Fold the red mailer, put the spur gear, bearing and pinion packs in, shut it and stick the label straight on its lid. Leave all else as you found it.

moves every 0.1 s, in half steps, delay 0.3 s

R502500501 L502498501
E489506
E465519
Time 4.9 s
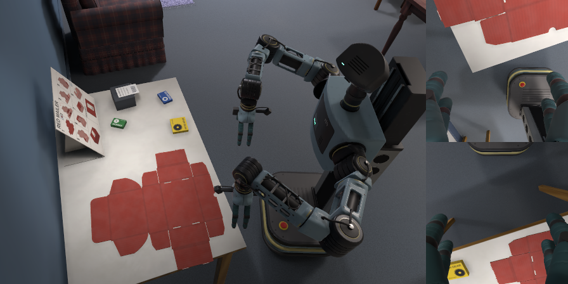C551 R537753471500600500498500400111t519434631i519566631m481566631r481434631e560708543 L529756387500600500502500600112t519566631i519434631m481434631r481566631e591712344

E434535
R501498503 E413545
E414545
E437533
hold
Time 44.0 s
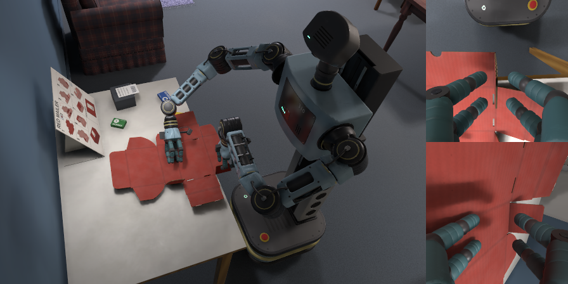C551 R468790458514557419529420448039t518472631i519528631m481527631r481472631e516724543 L521777447500600500527500404024t518520631i519481631m481480631r481520631e548726376

L498560499t500497500i500505499m500505499r500495499
L500546500t500492498i500512496m500512496r500488496
Lt500502501i500495502m500495502r500505502
Lt500502501r500506502
Rt500497500 Lt500498502i500499503m500499503r500500503
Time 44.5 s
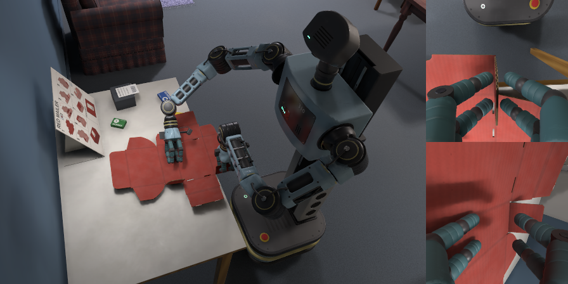C551 R468790458514557419529420448039t519472631i519528631m481527631r481472631e516724543 L520785447500600500527500404011t518515630i519488629m481488629r481512629e549729377

Lt500497501i500502501m500502501r500498501
Lt500495500r500496500
Lt500494500i500505500m500505500r500495500
Lt500494500i500505500m500505500r500495500
Lt500495500r500495500
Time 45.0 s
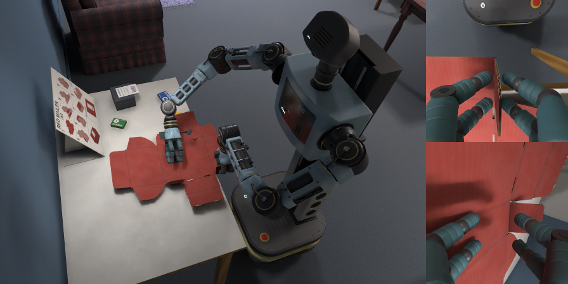C551 R468790458514557419529420448039t519472631i519528631m481527631r481472631e516724543 L520787447500600500527500404009t518513631i519488631m481488631r481511631e550730377

Lt500495500i500505500m500505500r500495500
Lt500496498i500506498m500505498r500494498
Lt500490494i500515492m500515492r500485492
Lt500484491i500524486m500523486r500477486
Lt500484491i500525485m500524485r500476485
Rt499496501
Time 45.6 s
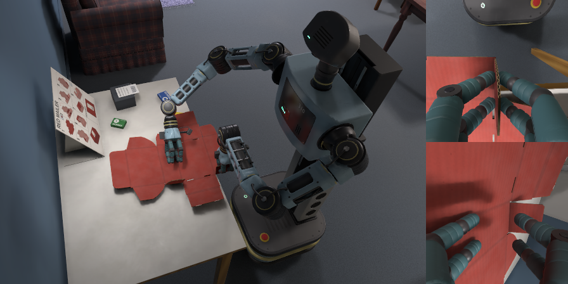C551 R468790458514557419529420448039t519472631i519528631m481527631r481472631e516724543 L520787447500600500527500404000t518507632i519492632m481492632r481507632e550730377

Lm500523486
R503496499
R501478498
R501456498e497476516
R500436500t500499500e497466522
R501432503t501502499e499466523 L504498495
R497448509t501503499e500474517 L514498477500498500500
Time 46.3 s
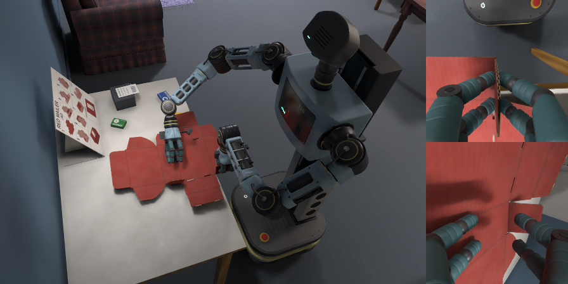C551 R468789458514557419529420448042t518469632i519528631m481527631r481472631e516723543 L520787447500600500527500404000t518506630i519493631m481493631r481506631e550730377

R492470518 L526500456
R485488526 L536500438500496500500
R483496530 L542500432500496500500
R483498532 L548500434500494500500
R483498532 L554500436e537492435
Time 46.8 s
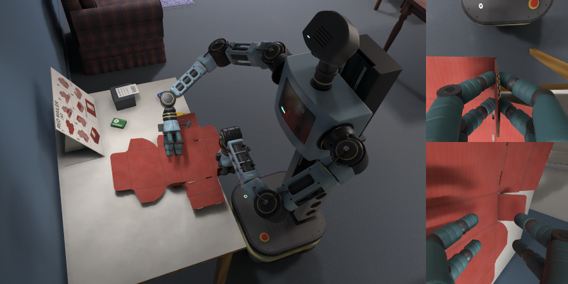C551 R467779460514558419529420448040t519471631i519528631m481528631r481472631e515718547 L522787444500600500528500404000t518506631i519493631m481493631r481506631e551730374

R483500532500498500500 L558500442
R483500532 L562500443499496497500
R483500532 L565500446499496497500
R483502530 L563498452499496497500
R488514523 L546498465
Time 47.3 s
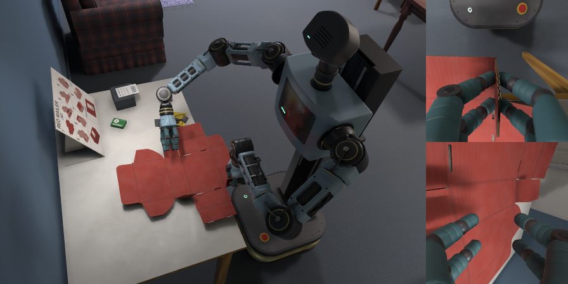C551 R463779466515557419529420448040t519471631i519528631m481528631r481472631e516717548 L532787431499600500530500405000t518506631i519493631m481493631r481506631e558729361

R494530513 L526500479
R499540504 L511500491500498500500
R502546501500500500500
R503548499
R503544499
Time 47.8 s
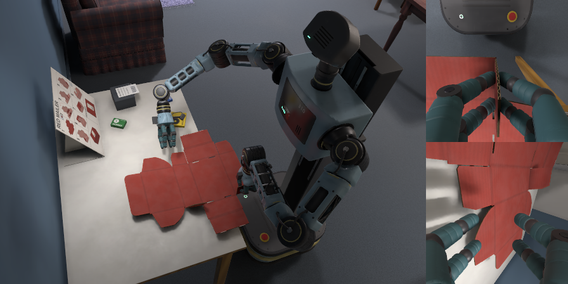C551 R460781471515557419530420449040t519471631i519528631m481528631r481472631e515719547 L541787424500600500532500405000t518506630i519493631m481493631r481506631e566728352

R503532499
hold
hold
hold
hold
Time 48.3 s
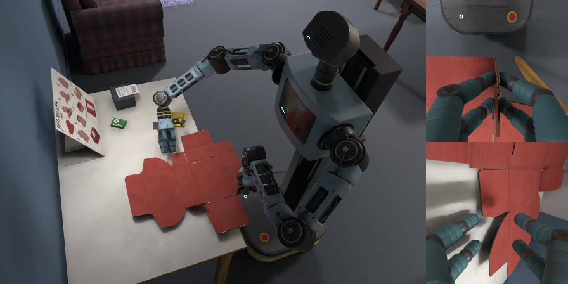C551 R460790471515557419530419449040t519471631i519528631m481528631r481472631e515723542 L541787424500600500532500405000t518506631i519493631m481493631r481506631e566728351

L504504499498500506500
L508510501496500511500
L510514501495500515500
R503500497 L512512502494502517500
R507500486501502498500 L510508501
R512500472501504496500e495496496
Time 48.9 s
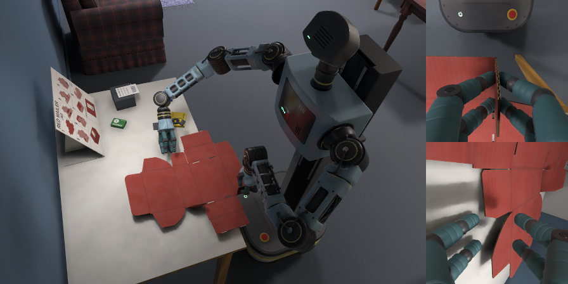C551 R460790471515557419530420449040t519472631i519528631m481528631r481472631e515724542 L542788424497600499532500405000t518506630i519493631m481493631r481506631e566729352

R516498461503506492500 L504500499499500504500
R517498457503506492500 L503498499500500500500t500486493i500524485
R514498467 L497492497503500491500
L491484497507500481500t500489495i500519490m500518490r500482490
Rt499500501 L491484497507500481500t500496498i500507497m500506497r500494497
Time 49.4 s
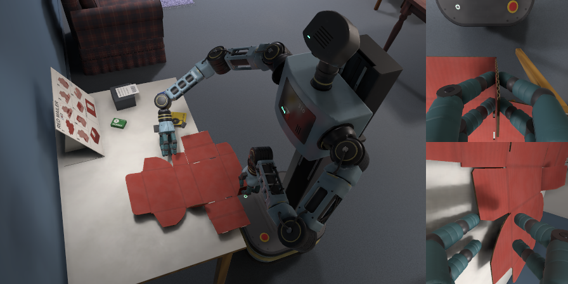C551 R462790467515557419527419447040t519472631i519528631m481528631r481472631e514723542 L543790424491600497532500405000t518506630i519493631m481493631r481506631e567730352

Lt500501500i500499500m500499500r500501500
Lt500503500i500497500m500497500r500503500
Rt500501500 Lt500505500i500495500m500495500r500505500
Lt500517499i500483499m500483499r500518499
Lt500528500i500473500m500472500r500529499
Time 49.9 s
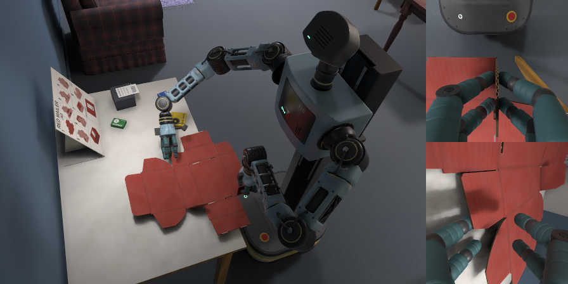C551 R463791464515558420524419446040t518472632i519528631m481528631r481472631e514723541 L542788424500600500532500405000t518508631i519492631m481492631r481508631e566729352

Lt500530500i500470500m500470500r500531500
Lr500522500
Lt500510500
hold
hold
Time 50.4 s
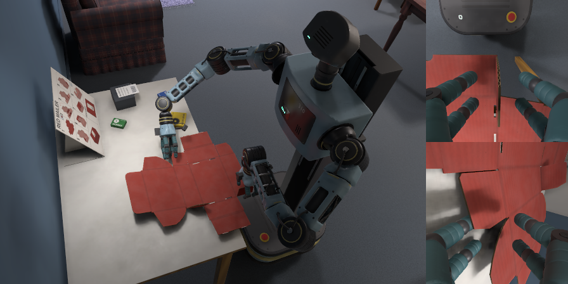C551 R463791464515558420524419447039t518472632i519528631m481528631r481472631e514723541 L542788424500600500532500405055t518537631i519465632m481465631r481535631e566729351

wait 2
L503496499
L503474499
L500448500
L497428501
L487424502
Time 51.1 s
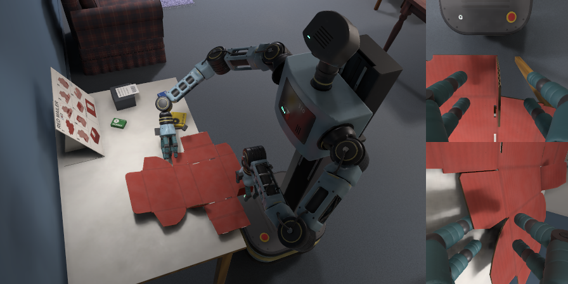C551 R463791464515558420524419447039t518472632i519528631m481528631r481472631e514723541 L542787424500600500532500405069t518543631i519457631m481457631r481543631e566729351

L453440507
L417462514
L388482518
Rt500500499 L375494520
L370500521
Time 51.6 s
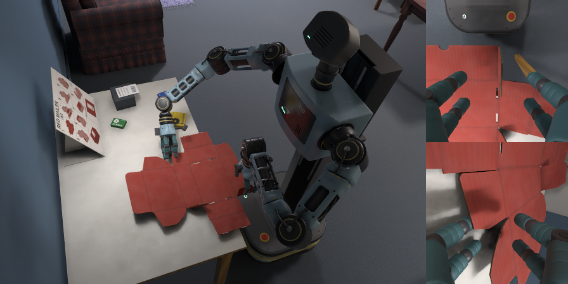C551 R463791464515558420524419447039t518472632i519528631m481528631r481472631e514723541 L538775424500600500532500405069t518543631i519457631m481457631r481543631e563725351

L370510521
L386536518
L411566514
L445588506
L472594501e499524527
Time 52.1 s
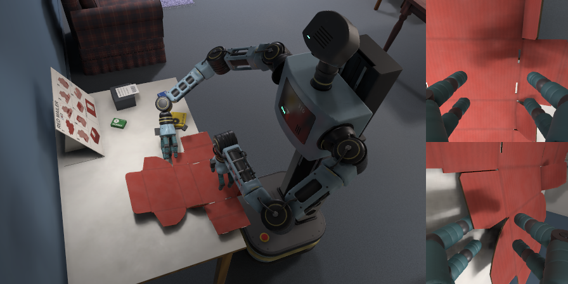C551 R463791464515558420524419446039t518472631i519528631m481528631r481472631e514723541 L513775428501600500532499405069t518543631i519457631m481457631r481543631e553722361

L492582499
L498566499
L503552499
L503544499
L503530499
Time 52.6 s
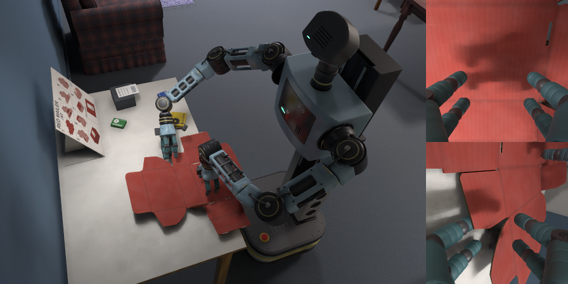C551 R463791464515558420524419446039t518472631i519528631m481528631r481472631e514723541 L504790430501600500532499405069t518543631i519457631m481457631r481543631e550725370

hold
R503500499t500500501
hold
hold
hold
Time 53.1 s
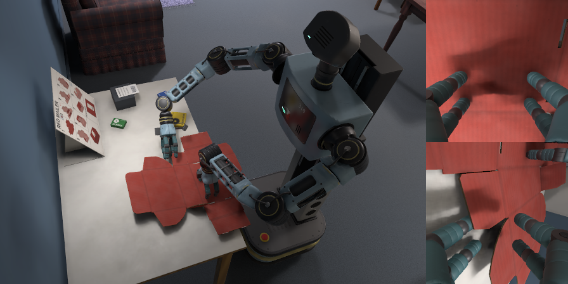C551 R463790464515558420524419447039t518472631i519528631m481528631r481472631e514723541 L504796430500600500532500405069t518543631i519458631m481457631r481543631e551728371

hold
Li500498500
Li500498501m500499501
hold
R499500497
Lm500498501
hold
R501498498t500500499
Li500497500m500498500
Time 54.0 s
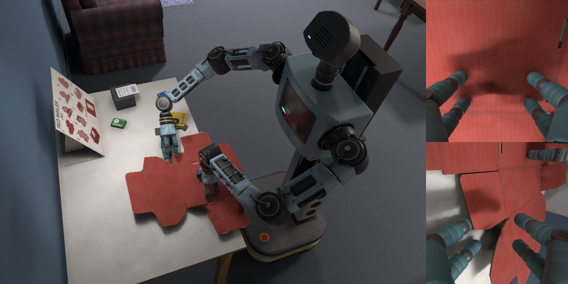C551 R463791464515558420524419447039t518472632i519528631m481528631r481472631e514723541 L504796430500600500532500405069t518543631i519458631m481458631r481543631e551728371

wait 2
Re514522496 Lt501501500
Re523540493
Re531552490 Lt501501501
Re532556486
Rt500500501e532556479 Lt500501501i500497500m500497500r500500501
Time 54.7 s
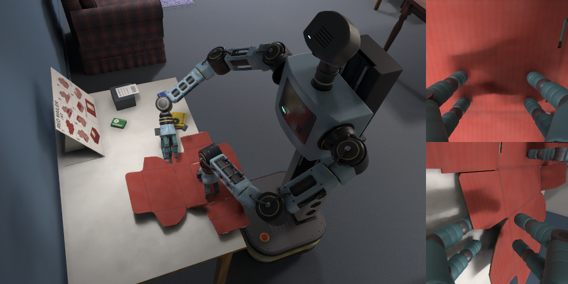C551 R463790464515558420525419447039t518472631i519528631m481528631r481472631e514724541 L504796430500600500532500405069t518543631i519458631m481457631r481543631e551728371

Re533556473
Re533556465 Li500496500r500499500
Re533556459
R503500499e533554454
R513480494500500500500e534542474 Lt500501500
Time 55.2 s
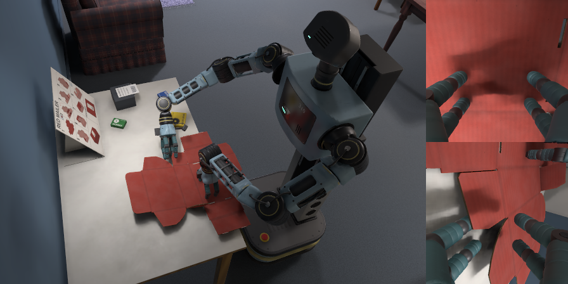C551 R463790464515557420525419447040t518472631i519528631m481528631r481472631e521734538 L504796430500600500532500405069t519543631i519457631m481457631r481543631e551728371

R527452488499498502500 Lr500501500
R544434471t500500499
R558430454
R561448428t501502499
R556474411 Lt499501500
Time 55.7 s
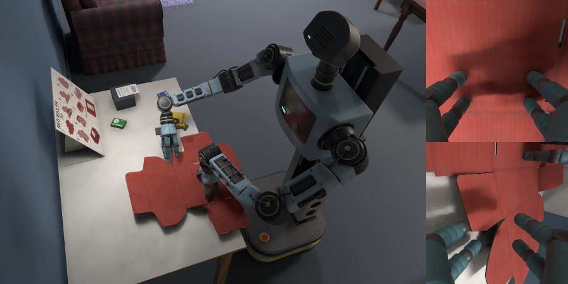C551 R464788463515557420525419447040t518471632i519528631m481528631r481472631e527744532 L504796430500600500532500405070t519543631i519457631m481457631r481542631e551728371

R542510402
R528540406t500502500
R511522455
R498486518 Lm500497500
R478470575t500500501 L503514499
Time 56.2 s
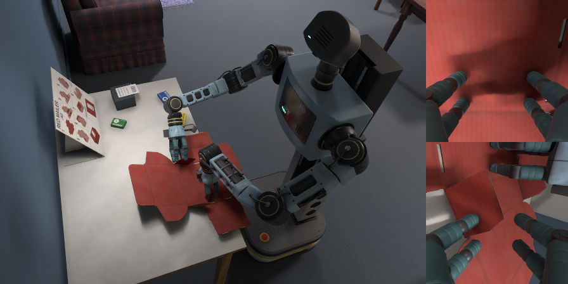C551 R475780450515558420526419447040t519471631i519528631m481528631r481472631e532746533 L504796430500600500532500405070t519543631i519457631m481457631r481543631e551728371

R461478607t500499501 Lm500497500r500502500
R465488619
R484490621499498497500t500499500
R531494608498498495500
R575502589498496493500
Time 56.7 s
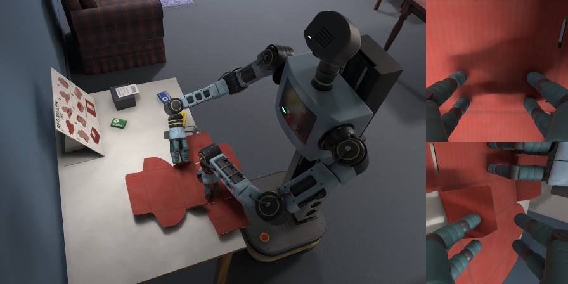C551 R473779453515558420526419447039t519473631i519528631m481528631r481472631e532746534 L504796430500600500532500405070t518543631i519457631m481457631r481542631e551728371

R608512573497496490500 Lt500501500
R626516565497496490500 Lr500502500
R631518562496494488500
R633518561496494488500
R633520561496494488500
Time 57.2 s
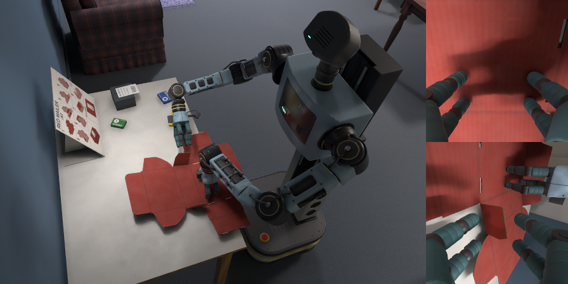C551 R479779473517556419524418448040t519472631i519528631m481528631r481472631e540743547 L504796430500600500532500405070t518543631i519457631m481457631r481543631e551728371

R633522561498494489500
R627532556498494489500
R618546551498496489500
R590572529 Lr500503500
R559594501498498495500
